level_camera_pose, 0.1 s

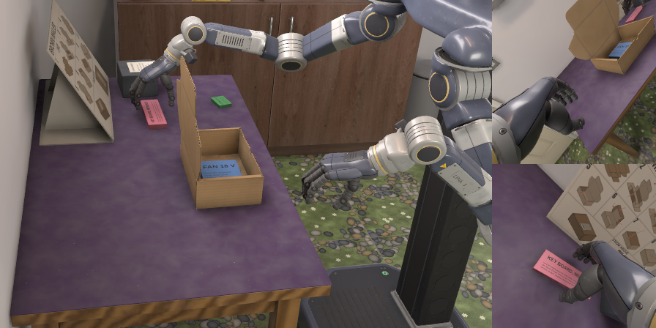R -207 831 1707, 0 100 0, -96 0 -28, 82, tips 15 -2 125, 21 94 126, 4 96 125, -13 95 122, -27 96 107. L 206 721 1098, -26 97 6, 94 26 -21, 40, tips 15 -19 124, 21 -74 125, 4 -75 125, -13 -75 122, -27 -77 109. Base. Camera 876, 3 51 86, 100 -7 0
R448708677500600500404500472082t500500500i500500500m500500500r500500500l500500500 L551680524474597506594526479040t500500500i500500500m500500500r500500500l500500500 B500500500

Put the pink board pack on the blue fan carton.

R448713677500600500404500472076t500506500i500498500m500499500
